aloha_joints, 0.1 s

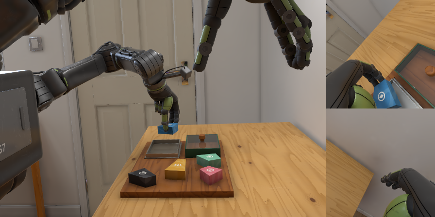R joints 113 37 -72 70 -104 95 -150, 583 -249 304, 0 0 -100, 100 0 0, 96, tips 15 -12 123, 21 106 124, 4 106 125, -13 107 122, -28 104 102. L joints 119 55 -111 117 79 -111 129, 425 324 90, -1 0 -100, -26 -96 0, 47, tips 15 -16 124, 23 -78 125, 6 -78 125, -10 -41 57, -22 -41 51. Torso joints 297. Base. Camera 523 -677 324, -11 98 -18, 99 10 -5
[2.076, 0.957, -1.936, 2.050, 1.372, -1.936, 2.260, 0.49, 0.015, -0.016, 0.124, 0.023, -0.078, 0.125, 0.006, -0.078, 0.125, -0.010, -0.041, 0.057, -0.022, -0.041, 0.051, 1.978, 0.646, -1.254, 1.216, -1.809, 1.663, -2.613, 1.00, 0.015, -0.012, 0.123, 0.021, 0.106, 0.124, 0.004, 0.106, 0.125, -0.013, 0.107, 0.122, -0.028, 0.104, 0.102, 0.297, 0.000, 0.000, 0.000]

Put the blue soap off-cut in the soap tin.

[2.124, 0.911, -2.083, 1.964, 1.439, -1.908, 2.419, 0.33, 0.016, -0.028, 0.123, 0.023, -0.071, 0.124, 0.006, -0.071, 0.123, -0.010, -0.043, 0.056, -0.022, -0.042, 0.051, 1.978, 0.647, -1.254, 1.217, -1.809, 1.663, -2.613, 1.00, 0.015, -0.012, 0.123, 0.021, 0.106, 0.124, 0.004, 0.106, 0.125, -0.013, 0.107, 0.122, -0.028, 0.104, 0.102, 0.297, 0.000, 0.000, 0.000]
